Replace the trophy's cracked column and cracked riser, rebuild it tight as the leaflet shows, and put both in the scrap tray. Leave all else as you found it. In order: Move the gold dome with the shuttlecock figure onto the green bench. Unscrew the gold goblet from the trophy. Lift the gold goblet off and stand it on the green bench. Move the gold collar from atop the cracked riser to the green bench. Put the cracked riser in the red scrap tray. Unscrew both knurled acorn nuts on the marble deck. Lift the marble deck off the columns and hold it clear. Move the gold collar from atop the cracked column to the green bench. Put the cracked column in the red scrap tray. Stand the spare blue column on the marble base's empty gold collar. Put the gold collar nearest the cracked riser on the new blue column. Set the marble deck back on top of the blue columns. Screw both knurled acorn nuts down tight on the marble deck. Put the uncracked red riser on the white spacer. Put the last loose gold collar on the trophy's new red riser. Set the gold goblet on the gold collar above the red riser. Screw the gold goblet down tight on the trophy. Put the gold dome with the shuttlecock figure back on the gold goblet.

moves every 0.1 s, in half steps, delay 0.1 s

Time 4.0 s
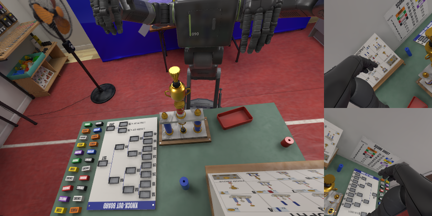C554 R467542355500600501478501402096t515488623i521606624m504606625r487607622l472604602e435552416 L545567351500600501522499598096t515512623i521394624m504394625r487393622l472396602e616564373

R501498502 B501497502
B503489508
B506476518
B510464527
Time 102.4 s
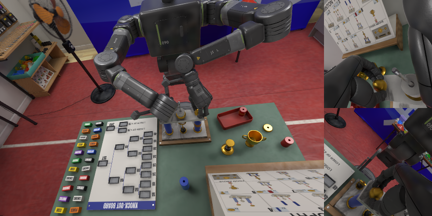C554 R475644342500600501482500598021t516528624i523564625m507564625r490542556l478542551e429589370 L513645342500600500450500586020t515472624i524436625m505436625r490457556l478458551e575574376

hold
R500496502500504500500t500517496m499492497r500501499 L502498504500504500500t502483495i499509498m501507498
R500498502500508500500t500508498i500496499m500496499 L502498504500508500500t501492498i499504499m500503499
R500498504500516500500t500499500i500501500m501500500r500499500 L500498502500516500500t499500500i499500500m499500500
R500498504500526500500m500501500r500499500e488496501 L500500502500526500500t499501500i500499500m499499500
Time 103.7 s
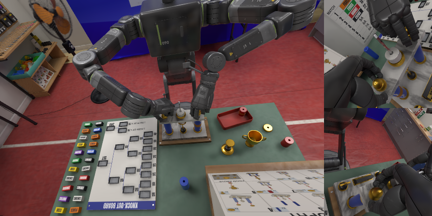C554 R475644342499600500585500552031t515523624i524570626m507570626r490542560l478540554e401588378 L513645343501600501562499578032t515477625i523430626m505431626r490457556l478458551e599574390

R498498502500566498500m499500499r500500504l501499504e451484528 L500498500498566502500r500500501l500500501
R498498502500564498500r500500502l501499504 L500498498500564502500t500499500m501499500r500502503l500500503
R500498502500564500500r500500502 L500498500500564500500r500503503e505556491
R500498502500564500500 L500498502498566500500r500502503l500500502e503580488
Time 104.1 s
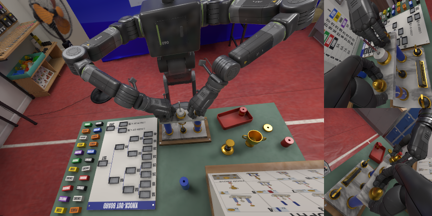C554 R475645342500600501600500506031t515524624i524570626m506570625r490541564l479539559e391583384 L513645343500600500592500540032t515477625i524430626m506430626r490459559l478458553e601581390

R500496502500564500500l500500501 L500498502500566500500r500502503l501502503e492582483
R500496504500564498500r500499501e492438521 L500498502500566500500r500499504l500501502
R500498504500564500500 L500498502500564500500r500499504l500501502
R500498504500562500500r500499501e528412513 L500498502498562500500r500499503l500500502
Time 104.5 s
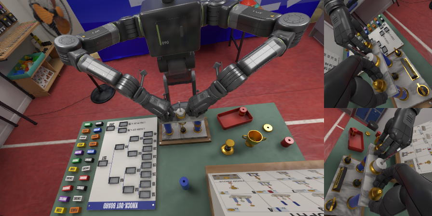C554 R475645342500600501592500460031t515524624i524570626m506570625r490540565l479539559e390571389 L513645343500600500600500494031t515476625i524430626m506430626r490460563l478460556e597593386

R500496504500558500500e531426508 L500498502500558500500r500500502
R500498504500554500500e519462504 L500498502500554500500r500500502l501500502
R500500502500554500500e502506496 L500500502500552500500
R500500502500562500500e490540487 L498500500500560498500
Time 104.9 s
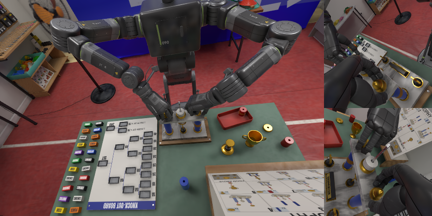C554 R475645343500600501568500427031t515524624i524570626m506570625r490540566l479539560e394562389 L513645343499600500589501454031t515476625i524430626m506430626r490460566l479460559e589596380

R500496500500580500500e499562474 L498498500498578498500l500501501
R498496498500594500500 L498498502498594500500
R500498500500600500500 L498498502500600500500e407494467
R502498502500604502500 L500498502500604498500e406482471
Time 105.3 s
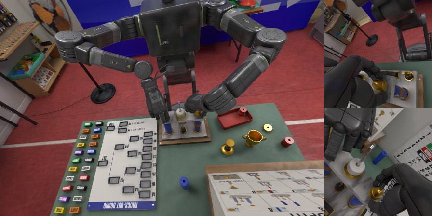C554 R475645342501600501511501401031t515524624i524570626m506570625r490540566l479539560e399569383 L512645343499600500543501410031t515476625i524430626m506430626r490460566l478461560e573596373

R502498502500606502500 L502500502498604498500e413462478
R503500506500592502500 L502500504500590498500e426454487
R502496504500554502500 L500498502500554498500
hold
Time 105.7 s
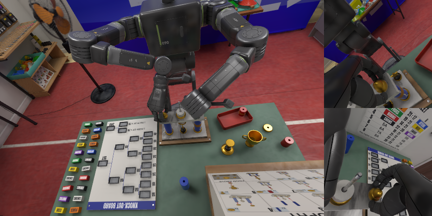C554 R475645343501600500452500413031t515524624i524570625m506570625r490540566l479539560e414570377 L513645343499600501484501401031t515476625i524430626m506430626r490460566l478461560e559588370

hold
hold
R500498502500496500500t500504500i500496500m500497500 L500498502498496498500t500495500i500505500m500505500
R500498502500492500500t500505500i500495500m500496500 L500498502498490500500t500494500i500506500m500506500
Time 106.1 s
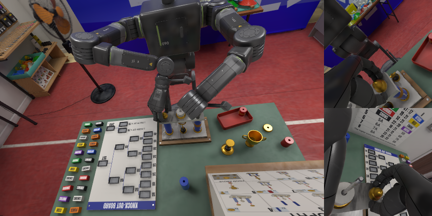C554 R475644342501600500451501413029t515525624i524569626m506569625r490540566l479539560e414570377 L513645343500600500484500401029t515476625i524431626m506431626r490460566l478461560e559588370

R500498502500484500500t500505500i500494500m500496500 L500498502500482500500t500494500i500506500m500506500
R500498502500474500500t500500499i500494500m500496500 L502498502500474500500t500499500i500502500m500506500
R498498502500456500500t500499500i500499500m500496501 L502498502500458500500t501494499i500503499m500503499
R500498502500438500500t500508498i499496498m500499499 L500500502500440500500t502487496i499507498m500505497r500500497l501500498
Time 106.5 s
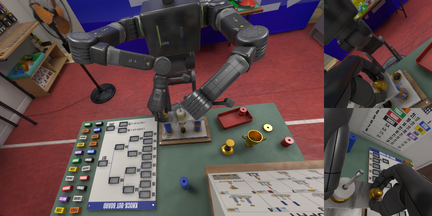C554 R475644342500600501470501405024t515525624i524565626m506564626r490540566l479539560e409570379 L513645343500600500504500400023t514473625i524435626m506435626r490460566l478461560e563589371

R500498504500420500500t501516496i499493497m500497498r500500497l501501498e431504528 L500500502500418500500t503480494i498510497m500508496e564502515
R500498504500406498500t501521494i499489496m500494496 L500498502500404502500m500509496r500500497l501500497
R500496502498404498500t501518495i499490497m500493497r500500497l501500497e428508539 L500498504500404502500t503480494i498510497m500510496r500500497e586496528
R500496502498410498500r500500497l500500497e452496534 L500496504500410502500r500500497l501500497
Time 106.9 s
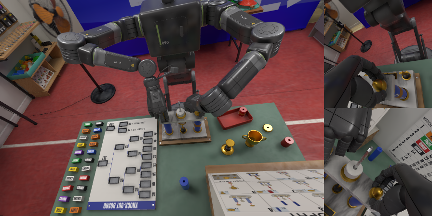C554 R475645343500600501534501406020t515529624i525564625m506564624r490540563l479539557e394571385 L513645342500600500564500423021t515471624i524436626m506436625r490460562l479461556e579589375

R500496502500420498500i498490497r500500497 L500496502500420500500r500500497
R500496502500430498500r500500497l500500498e484496514 L502496502500430502500
R500496502500434498500r500500497l500501498 L502496502498434502500m499509497r500499497l500500498
R500496502498436498500e486534500 L500496502498436500500
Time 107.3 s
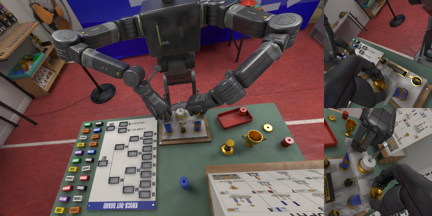C554 R475645342500600501581501441020t515529624i524564625m506564624r490540559l479540554e389570389 L513645342500600500596500473020t515471624i524436626m506436625r490460559l479461553e592587382

R502496502498436498500r500501498l500501498e483566494 L500496502500436500500
R500496502498434500500e489588489 L500496502500436500500m500509496r499499498l500499499e531468527
R500496502498434500500e498592486 L500498502500436502500
R500496502500434500500r499501499l500501499 L500496502500436502500e512446521
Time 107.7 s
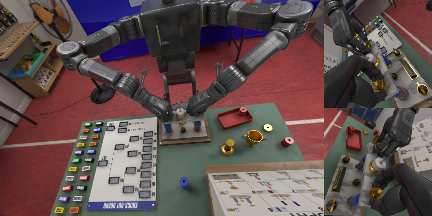C554 R475644342500600500598500478020t516529624i524564625m506564624r491541557l479541552e387587387 L513645342500600500599500514020t515471624i524436626m506436625r490459557l479460552e599581388

R500496502500436500500 L500496504500436500500r500499499l500499499
R500496502500436498500 L500498504500438500500e483422512
R500496504500440498500r500502499 L500496504500440500500e475428509
R500496504498442500500 L500498504500442500500e482460504
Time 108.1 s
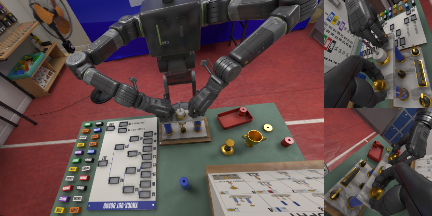C554 R475644342501600501596499529020t515529624i524564625m506564624r490542556l478542552e393593382 L513645343500600500580500560020t515471624i524436626m506436625r490458556l478459551e596566391

R500496504498444500500 L500498504500444500500e498504496
R500496502500442500500 L500498504500440500500e503534488
R500496502500428502500 L500498502500426500500e495546478
R500496504498410502500 L500496502500408500500
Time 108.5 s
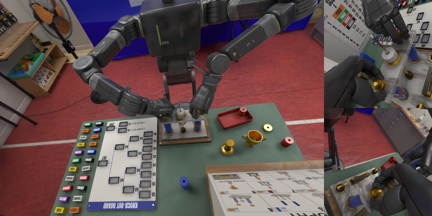C554 R475644342500600500576499565020t515529624i524564625m506564625r490543556l478542551e404595377 L513645343500600500550500587020t515471624i524436626m506436625r490458556l478459551e596570389

R500496504498400500500e593490467 L500496502500398500500
R500496502500398500500 L500498502500396498500
R500496504500396500500e592480479 L500496502500396498500e410494454
R500496504500400502500e581466488 L500496502500400500500
